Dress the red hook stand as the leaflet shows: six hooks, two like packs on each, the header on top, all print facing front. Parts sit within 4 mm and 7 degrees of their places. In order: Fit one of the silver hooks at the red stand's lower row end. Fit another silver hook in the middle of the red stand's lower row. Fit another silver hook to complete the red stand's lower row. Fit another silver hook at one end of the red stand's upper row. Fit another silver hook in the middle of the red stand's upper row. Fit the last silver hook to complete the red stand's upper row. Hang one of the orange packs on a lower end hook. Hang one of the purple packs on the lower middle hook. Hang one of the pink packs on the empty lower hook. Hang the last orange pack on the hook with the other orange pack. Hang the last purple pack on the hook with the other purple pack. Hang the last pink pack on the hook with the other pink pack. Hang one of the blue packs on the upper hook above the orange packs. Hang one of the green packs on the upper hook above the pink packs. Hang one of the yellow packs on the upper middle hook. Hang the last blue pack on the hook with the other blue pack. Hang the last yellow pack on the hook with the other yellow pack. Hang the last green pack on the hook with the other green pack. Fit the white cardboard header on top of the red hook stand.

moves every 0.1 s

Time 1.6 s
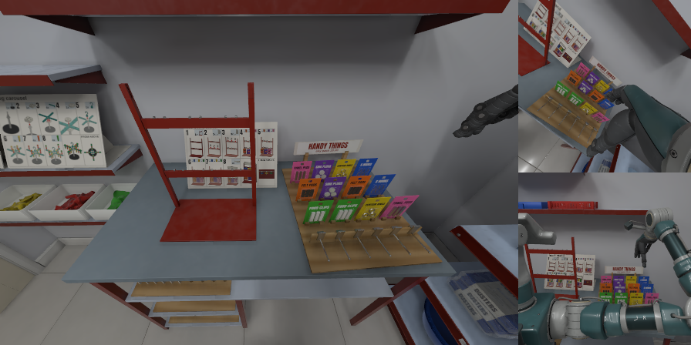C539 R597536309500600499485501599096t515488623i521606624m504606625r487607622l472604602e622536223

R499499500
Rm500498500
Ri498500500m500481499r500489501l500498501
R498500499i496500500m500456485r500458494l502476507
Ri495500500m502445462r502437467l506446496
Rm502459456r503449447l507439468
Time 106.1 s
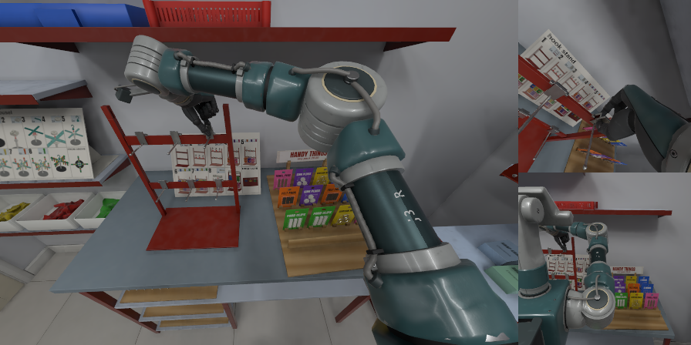C539 R464558373528595514498486599004t515533624i516557625m507546563r490543556l478542551e531523313

R499505498
R499505497
R499505498
R499505498
R499505498
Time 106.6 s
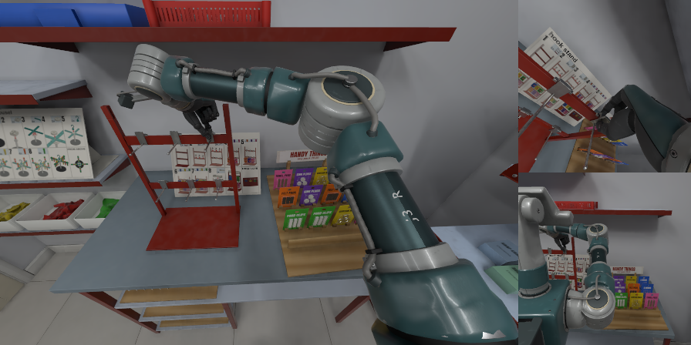C539 R464561373528595514498486599003t515533624i516558625m507546563r490543556l478542551e532524314

R499505498
hold
R499501498
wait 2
Rt501506499i501495499
Rt501500500i500499500
Rt500499500i500501500
Rt500498500i500501500
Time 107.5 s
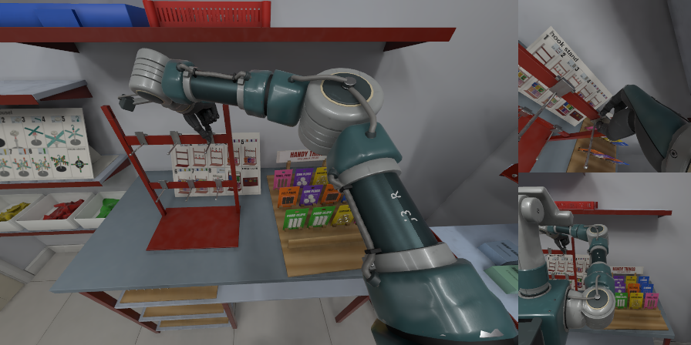C539 R464562373528595514498486599006t515532624i516560626m507546563r490543556l478542551e532525314

Rt500498500i500502500
Rt500497500i500502500
Rt500495500i499507499m500498503r500498504l500499503
Rt500496500m500499504
Rm500499507r500498507l501498506
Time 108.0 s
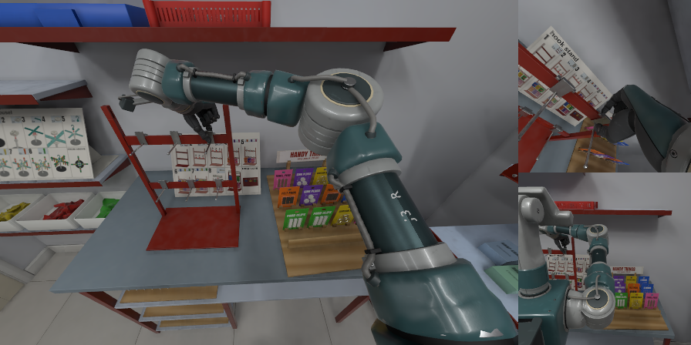C539 R464562373528595514498486599013t515527624i515566625m507544566r490541559l478541553e532525314

Ri500502500m499500504r500500504l501499504
R500496499r500500504l500500503
R500489498m500500502l500500502
R500483493m500500502r500500502
R500481484m500500502r500500502
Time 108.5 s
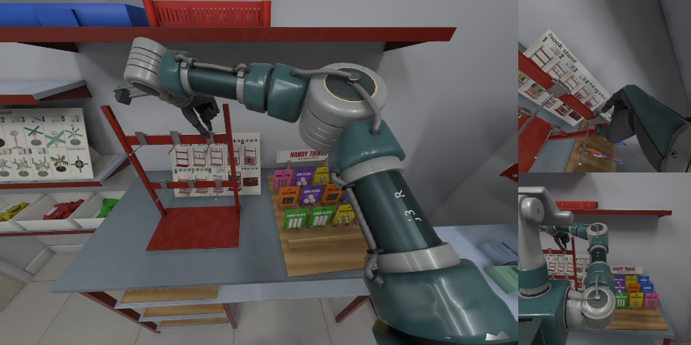C539 R465557371528595514498486599014t515526624i515568625m506544571r490541564l478540558e532523313

R506487473m500500502l501500501e511488495
R517496462m500500502r500499501e525489497
R530509462500500501500m500500502e539496501
R540520472500500502500m500500502l500499501
R545528486500500504500
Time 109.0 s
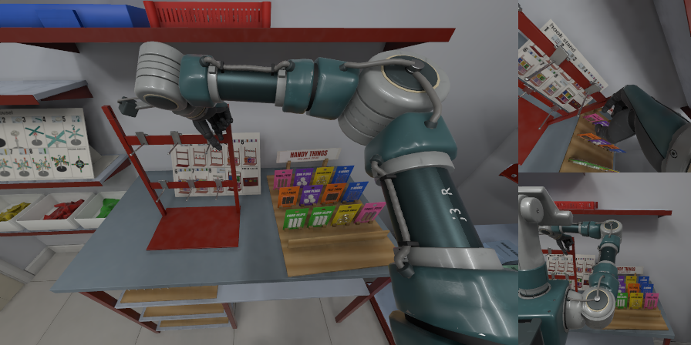C539 R478560356526595515498485599014t515526624i515568625m506543573r490540566l479539559e547520313

R547532498501500505500
R546533506501499506500e557522498
R545533511502499507500
R544532514502499507500
R543532516502499507500
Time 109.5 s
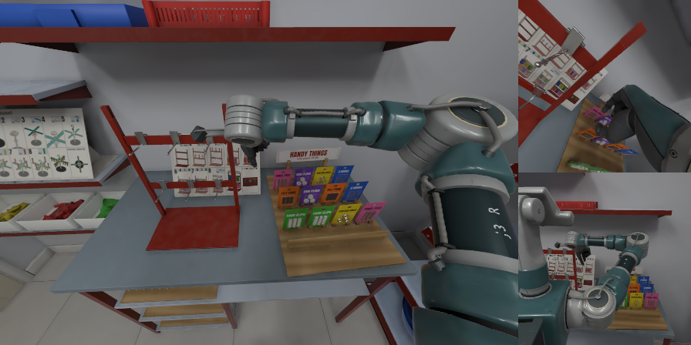C539 R501577361513597519498481598014t515526624i515568625m507543574r490540566l478539560e575532311

R543532518502500507500
R542532519502500507500e543526482
R542531520502499506500e538524480
R541532519502499505500e535524479
R541533519502500504500e530524480
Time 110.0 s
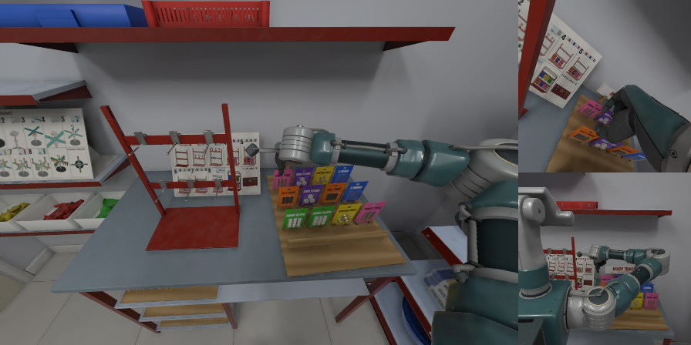C539 R523594372502598522499478598014t515526624i515568625m507543574r490540566l478539560e597546302

R540534520502500503500e524521482
R536535518
R531537515
R521533510
R510525504
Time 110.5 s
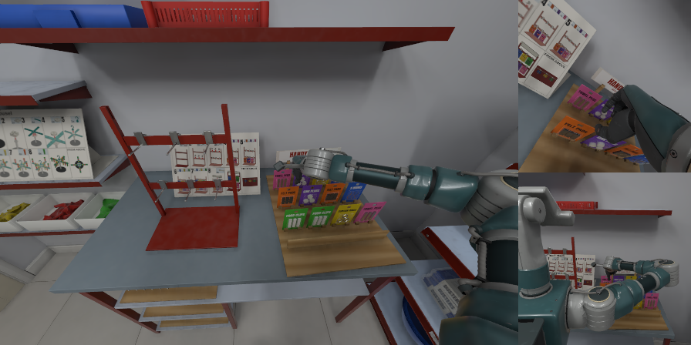C539 R538613380500597523499477597014t515526624i515568625m507543574r490540566l478539560e605555295

R502515500
hold
hold
hold
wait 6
R498499499
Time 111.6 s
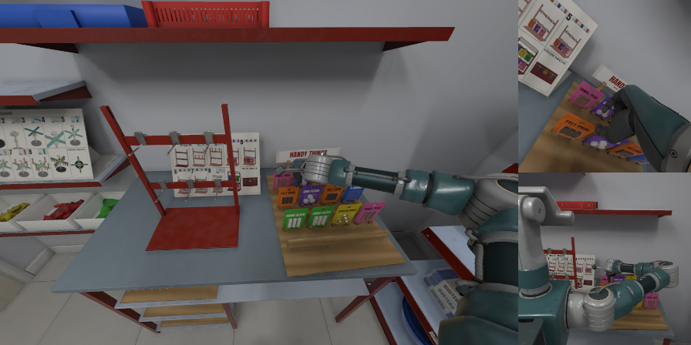C539 R539615381500597523500477597014t515526624i515568625m507543574r490540566l478539560e605557295

hold
hold
hold
R501507497500499501500t500505500i500496500
R501515495500498501500i500491500
R501519495i500496500
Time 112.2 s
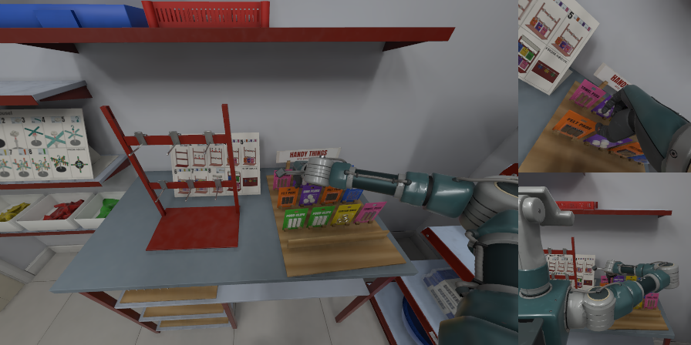C539 R539618380499597523498477597009t515530624i515564625m507543574r490540566l478539560e606559295

R500517497500499500500t500504500i500496500
R499510499t500504500i500497500e500502501
R499503499t500501499i500497499e500498501
Rt501506498i501493498m500500498r500500498l501501498
Rt500501500i500499500m500500501r501500500l501500500
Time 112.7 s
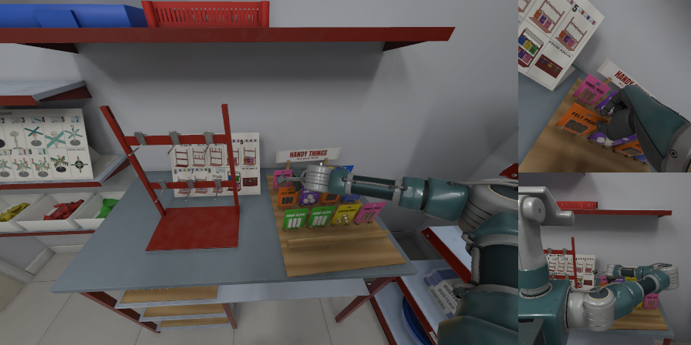C539 R539623380499597523498477597001t515534623i516558624m507544573r490540565l478539559e605560295

Rt500504499i500497499m500500499r500500499l500500499
Rt499497501i499503501m500500501r500500501l500500501
Rt500502501i500499501
hold
Rt500504501i500497501
Rt500505500i501495500
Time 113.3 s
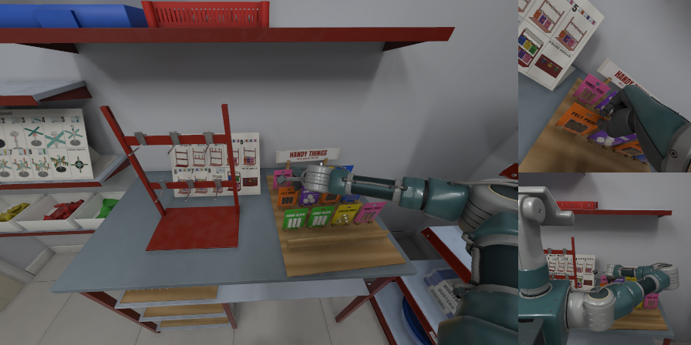C539 R539623380499597523498477597000t515538625i516556626m507543574r490540566l479539559e605560295

Rt500505500i501494500
Rt500505498i501495498
R499495498t500508497i501491497m500500497r500500497l500500498
R499490498t501508497i501493497l501500497
R499485499i501496498m500500497r500500497
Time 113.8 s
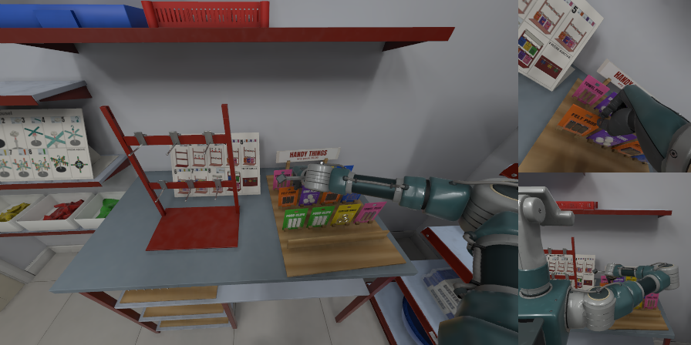C539 R539621379499597523498477597000t515538625i517550625m507544572r490540564l479539558e606559295

R499483499m500500497r500500497l501501497
R499482499m500500497r500500497
R499485499
R499491499m500500497r500501497l500500498
hold
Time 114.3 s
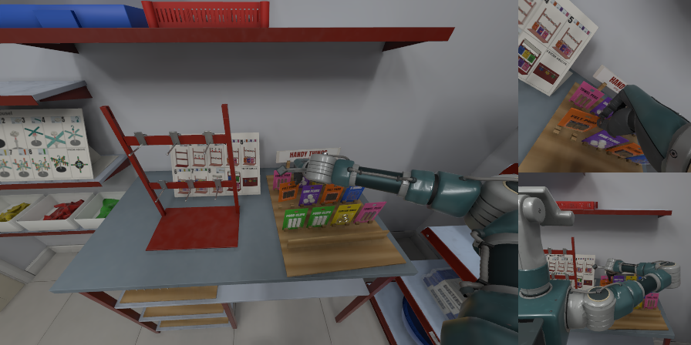C539 R539614380499597523498477597000t515538625i517550625m507544568r490540560l479540554e606557294

hold
R492499494t502510497i500497499m500501498r500501499l500501499
R483498488
R469497480e492497509
R458496474e484496516
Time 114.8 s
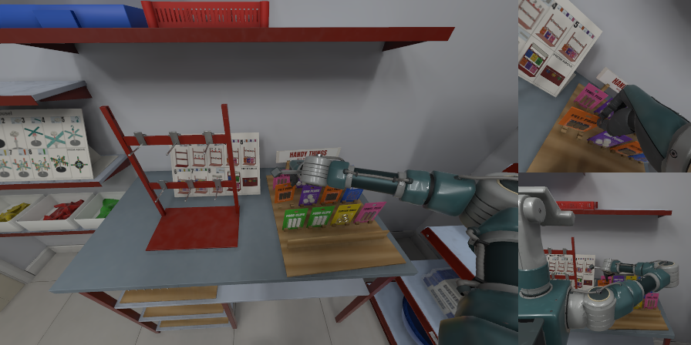C539 R533614375499597523498477597000t515538625i517551625m507545565r490542558l478541553e604556296

R452496470e479497520
R451496469499501500500e475499522
R451496469499502501500e472498523
R451495469498502501500e467498524
R451495470498502501500e463496524
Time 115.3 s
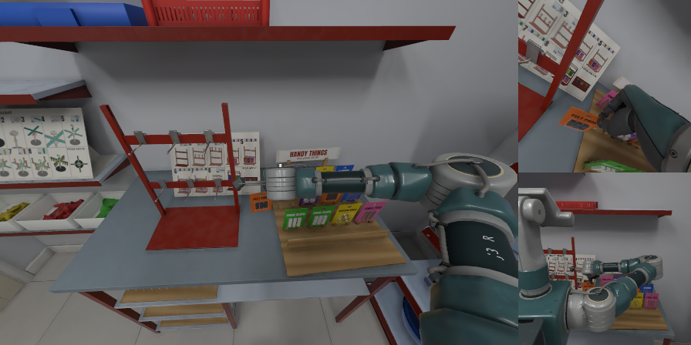C539 R508611360498598522500478598000t515538625i517551625m507545565r490542558l478541553e590554308

R450495470498502501500
R450495472498502500500
R449495473498502500500
R448496475497503501500e448500518
R447496478497503501500e444497514
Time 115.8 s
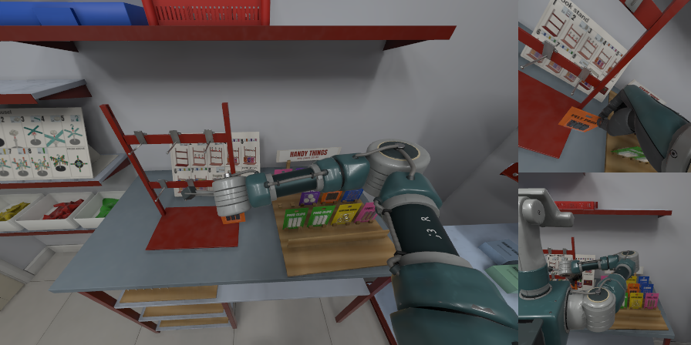C539 R482609346497598518505482598000t515539625i517551625m507545565r490542558l478541553e565554320

R446496482498502501500
R445496484498502501500
R444497488498502501500
R444499490499502501500e443503498
R443500493499501501500e444502494
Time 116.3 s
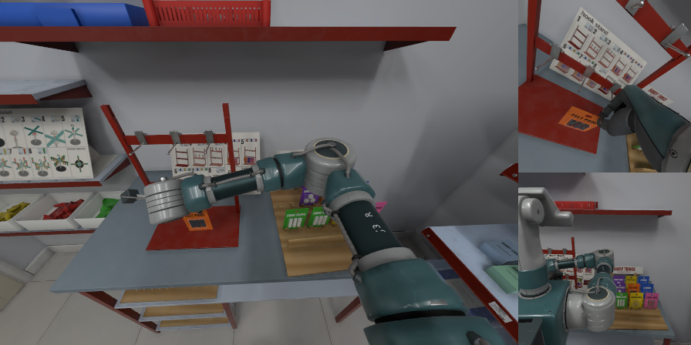C539 R454608339497599514509486599000t515539625i517551625m507545565r490542558l478541553e536555322

R443500495500501501500e445501490
R443501498e448505487
R446501502500500501500e449504484
R455502511e459508485
R467502519e471515488
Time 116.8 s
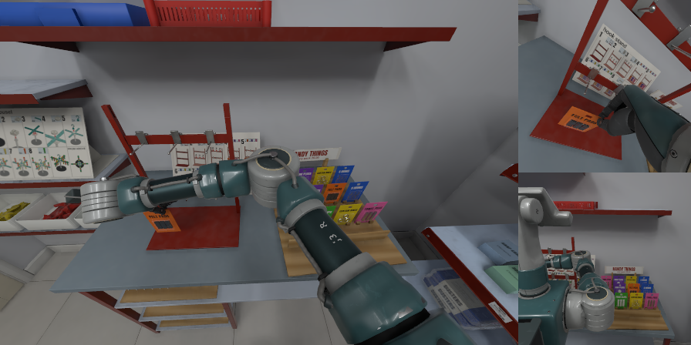C539 R426608339496599513510487599000t515539625i517551625m507545565r490542558l478541553e510557316

R483502521t503510497i500497499r499501499
R495502518
R501499511
hold
hold
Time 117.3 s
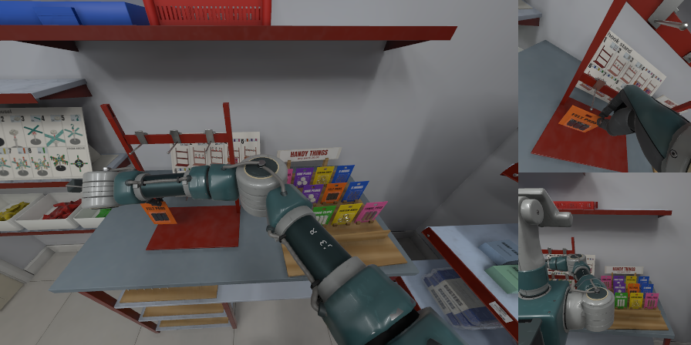C539 R421609347496599513510487599000t515539625i517552626m507545565r490542557l478541553e506560314

hold
hold
hold
hold
hold
hold
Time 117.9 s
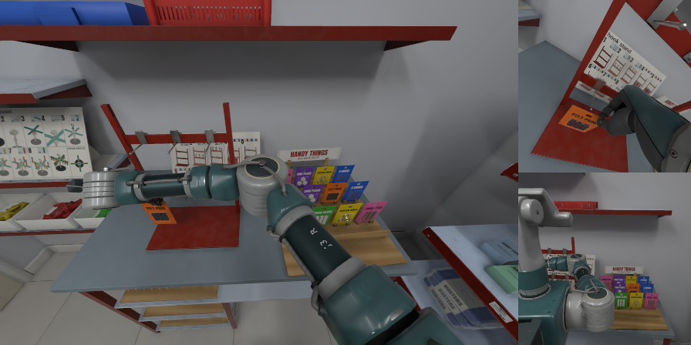C539 R421609347495599513510487599000t515539625i517552626m507545565r490542557l478541553e506560314

R502500499
hold
hold
hold
R501499501502498500500
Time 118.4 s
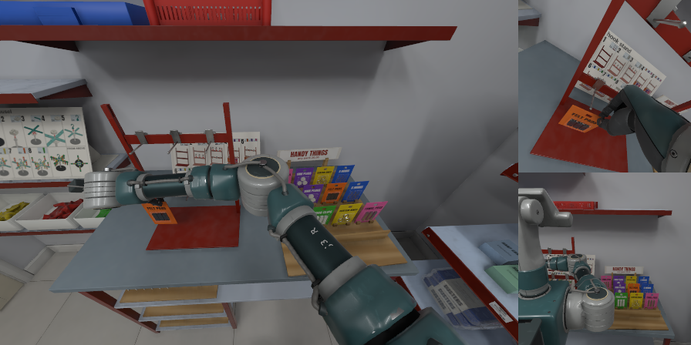C539 R422609347495599514510487599000t515539625i517552626m507545565r490542557l478541553e506560314

R501499504503496500500
R501499509504495500500
R501500513503496500500
R501501516
R500501519
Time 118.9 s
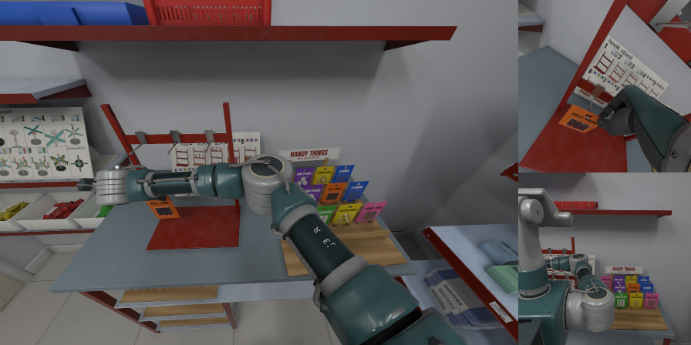C539 R422609354495598518504483598000t515539625i517552626m507545565r490542557l478541553e508560315

R499501522
R499501522
R500501519
R500501514
hold
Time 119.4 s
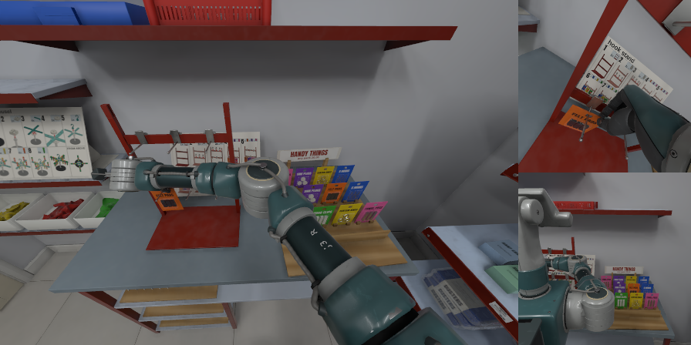C539 R421610364495598517504483598000t515539625i517552626m507545565r490542557l478541553e506561314

R500500501
hold
hold
hold
Rt501505498i500498499
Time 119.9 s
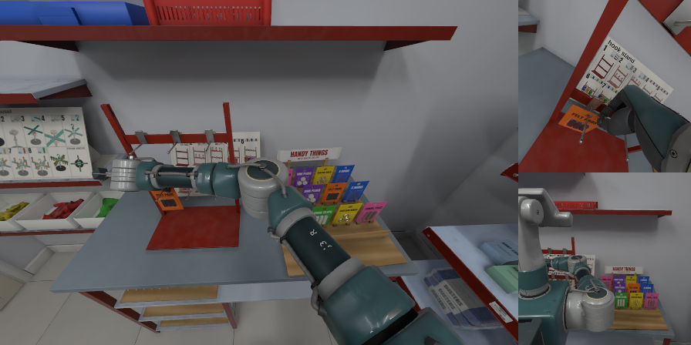C539 R421610364495598518504483598000t515539625i517552626m507545565r490542557l478541553e506562314

R501498499t500499500i500501500
hold
R500497498t500499500i499503501
R500495498t500499500i499504501
R500492498t500498500i499505501
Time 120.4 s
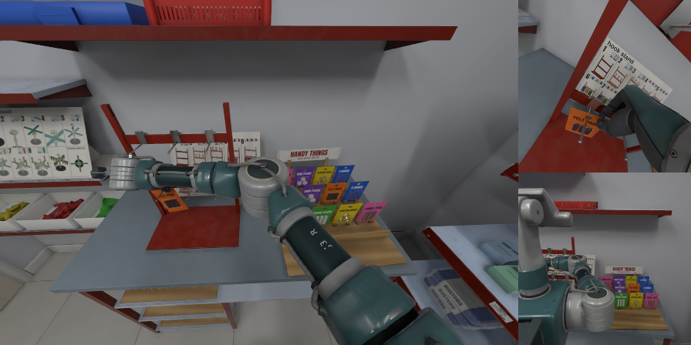C539 R421609364495598518504483598000t515536625i516553626m507545565r490542557l478541553e506561314

R501489499i499505500
R501488498t500499500i499505500m500499503r500500502l500500502
R501489491t500501499i499506500m500499505r500498503l500499504e502492501
R503491482i499505500m500499507r501497504e505492502
R513493471i499505500m500500506r500498504l500500503e515492507
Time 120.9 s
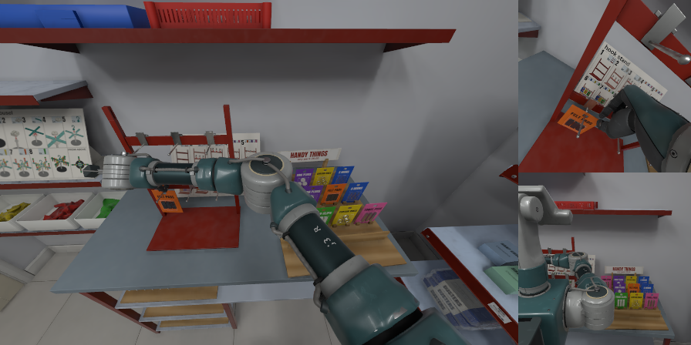C539 R422605359495598518504482598000t515536624i516553626m507543571r490540561l478540556e508558315

R526496465i500504499r500499503l500500502
R541495473m500500502r500500502
R552497485r500500502
R558499494m500500501r500500502l501500501e555497513
R559500499500500499500
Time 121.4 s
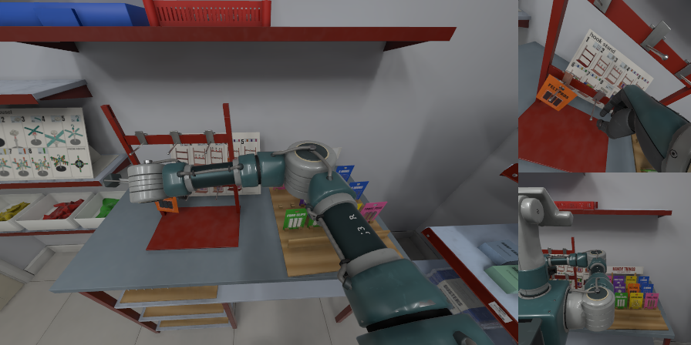C539 R446603350494598519504482598000t515536624i516557625m507543574r490539565l478540558e529556321

R558499503r500501502
R557500505500499499500l500499501
R556500507500499498500e556497497
R556501509500499498500e557496493
R555501512501499498500e556499490
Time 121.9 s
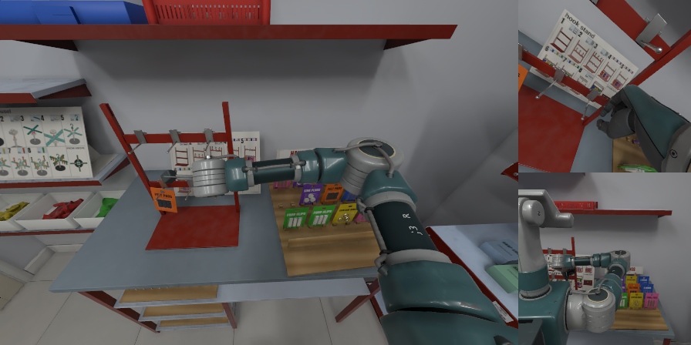C539 R476602354496598519502481598000t515536624i516557625m507543574r490540566l478539559e559555321

R555502513e554502486
R554504514501499499500e552502482
R554504515501499499500e552502478
R554500516501499499500
R554502516501499498500
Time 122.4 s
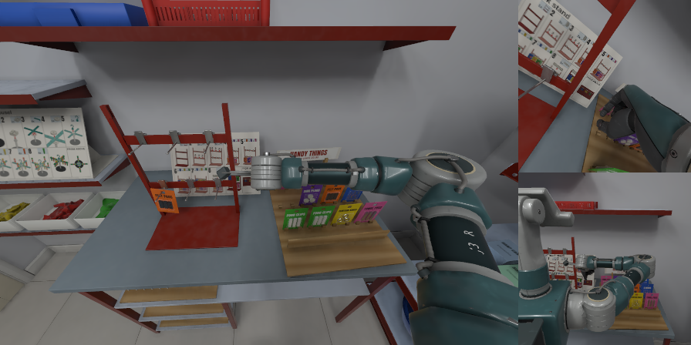C539 R504604362497598521500479598000t515536624i516557625m507544574r490540566l478539559e586556311

R553503517
R553503517501499499500e537502471
R553502517e534499470
R553502516501500499500
R553503516501500499500
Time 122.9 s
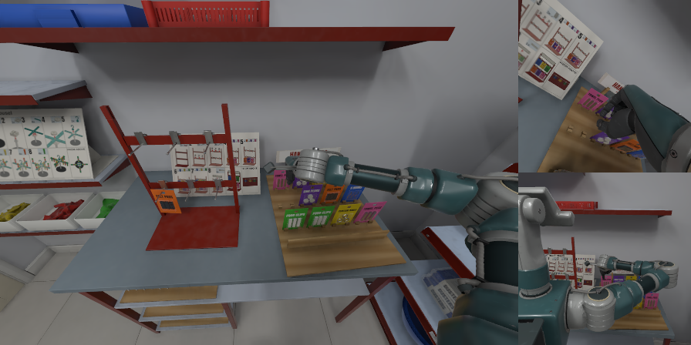C539 R532606372499598522498478598000t515536624i516557625m507543574r490540566l478539559e605557296

R554504517
R554505517
R552507516e516502476
R548513515e512502481
R540518513e508504488
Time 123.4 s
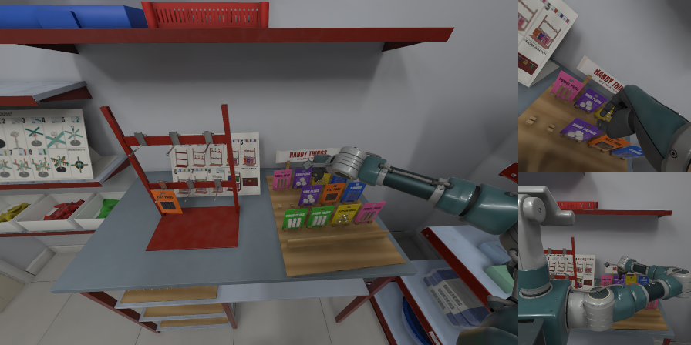C539 R559612381499598522498478597000t515536624i516557625m507544574r490540566l478539559e614559283

R524520507e504506493
R509517502e501504499
R501510499
hold
R498499498
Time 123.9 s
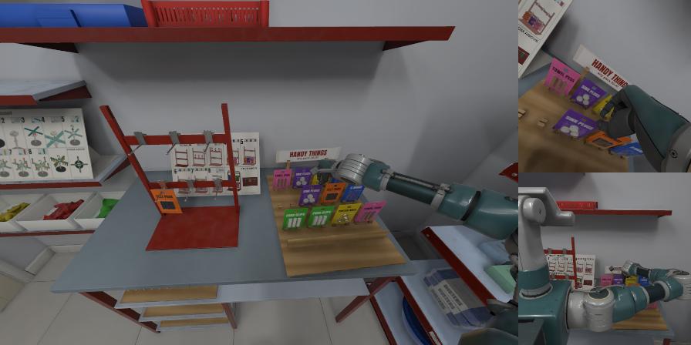C539 R564617383499597522498478597000t515536624i516557625m507544574r490540566l478539559e615560282

hold
hold
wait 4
R498499499
hold
hold
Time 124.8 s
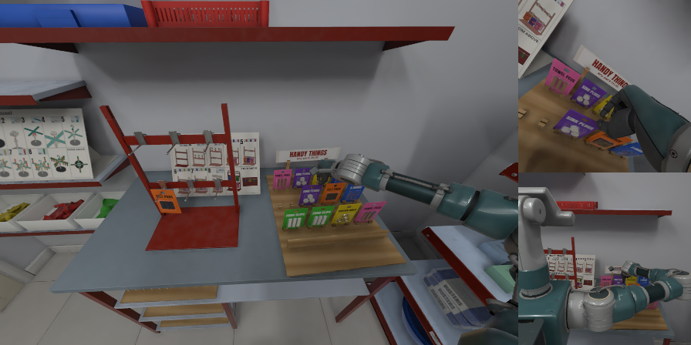C539 R563617383499597522498478597000t515536624i516557625m507544574r490540566l478539559e615560282

hold
R499505498500499500500t500499500i499502500
R500510497
R500513497
R500511498
R499507499
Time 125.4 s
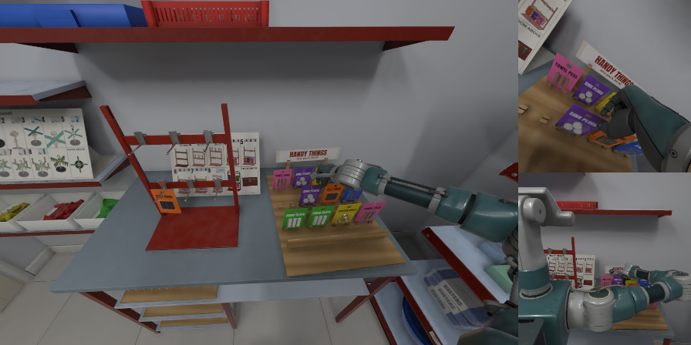C539 R564622382499597522497478597001t515535624i516559625m507544574r490540566l478539559e615562282

hold
hold
hold
Rt500504500i500496500
hold
Rt500504500
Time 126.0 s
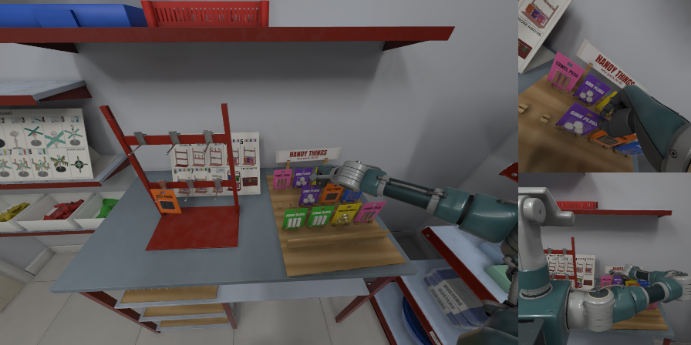C539 R564623382499597522497478597000t515538624i516556625m507544574r490540566l478539559e615562282

Rt500504500i500496500
Rt500504500i500496500
Rt500504500i500495500
Rt501503499i501497499r500500499
Rt501506497i501493497m500500497r500500497l501500498
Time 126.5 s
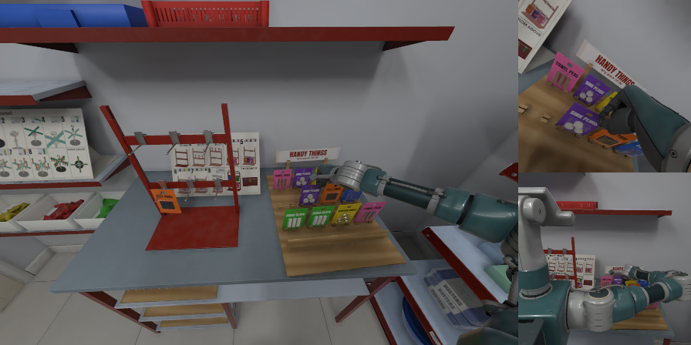C539 R564623382499597522497478597000t515540625i516554626m507544574r490540566l478539559e615562282

R499498499
R499493499t500509497i501491497m500500497r500500497l501501497
R498486498i501492498m500500497r500500497
R498483498t501509498m500500497r500500497l500500498
R499483499m500500497r500500497l500500498
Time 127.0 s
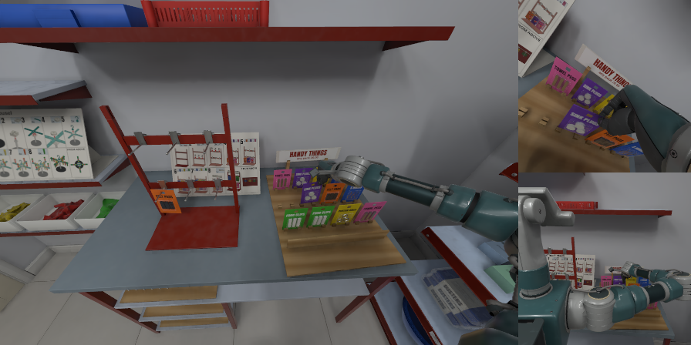C539 R563618382499597522497478597000t515541624i516553626m507544569r490540561l479540555e615561282

R500484499
R499488499m500500497r500501497l500501498
R499494498
hold
Rm500501498r500501499l500501499
hold
